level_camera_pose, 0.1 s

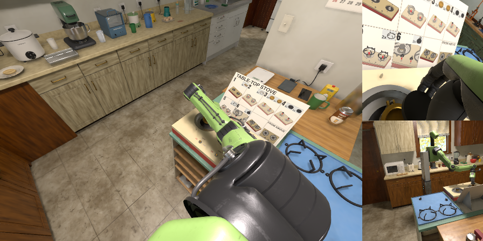R 171 636 571, 7 100 4, 100 -7 -2, 50, tips 15 14 124, 24 79 125, 6 79 126, -10 43 55. Base. Head -45 50. Camera 1632, 0 77 64, 100 0 0
R543659393507600504600493498050t500500500i500500500m500500500r500500500 B500500500 E500500

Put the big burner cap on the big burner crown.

R541659396503600501600497493035t503537489i498480496m500480495
